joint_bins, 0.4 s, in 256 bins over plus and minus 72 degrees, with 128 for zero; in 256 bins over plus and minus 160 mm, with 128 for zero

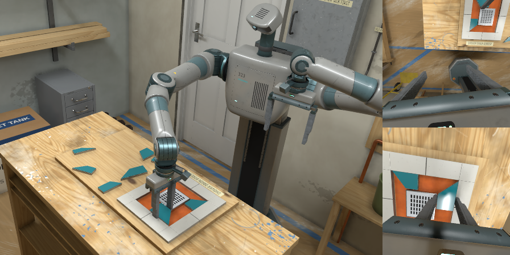R joints 93 2 -108 51 -76 78 -33, 756 -5 41, 0 0 -100, 98 -19 0, 56. L joints 120 54 -86 121 -60 104 -109, 444 275 328, 0 0 -100, 0 -100 0, 128. Torso joints 694. Camera 1594 582 974, -74 -44 -50, -55 83 8

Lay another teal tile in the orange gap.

128 128 128 128 128 128 128 142 128 128 128 128 128 128 128 255 128
